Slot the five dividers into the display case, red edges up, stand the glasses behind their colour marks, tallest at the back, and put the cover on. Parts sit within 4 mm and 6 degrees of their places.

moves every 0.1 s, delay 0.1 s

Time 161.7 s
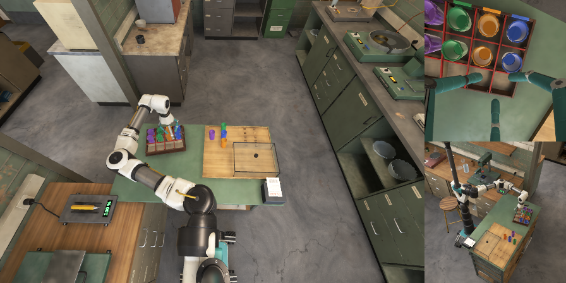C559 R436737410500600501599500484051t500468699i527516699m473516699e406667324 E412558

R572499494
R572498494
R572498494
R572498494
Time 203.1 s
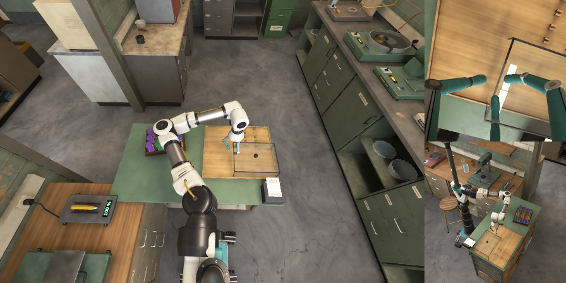C559 R536731377500600500597500476035t500476700i520512700m479512700e445667364 E412558

R572499489
R569500489
R563503489
R549507491
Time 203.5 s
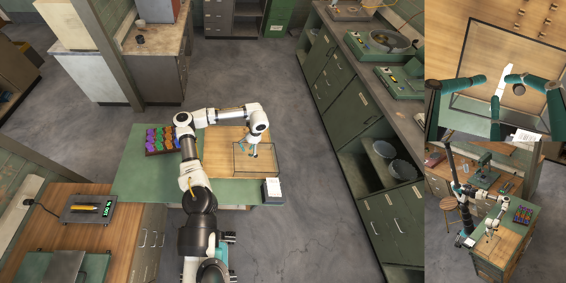C559 R558732374500600500597500476035t500476700i520512700m479512700e467664373 E412558

R535511493
R519509496
hold
hold
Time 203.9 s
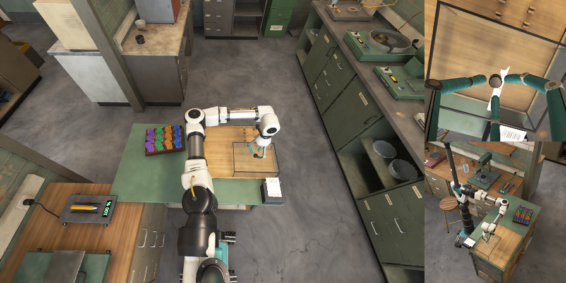C559 R570735372500600500597500476035t500476700i520512700m479512700e480661375 E412558

R500499499
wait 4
R498499499
R497499499
hold
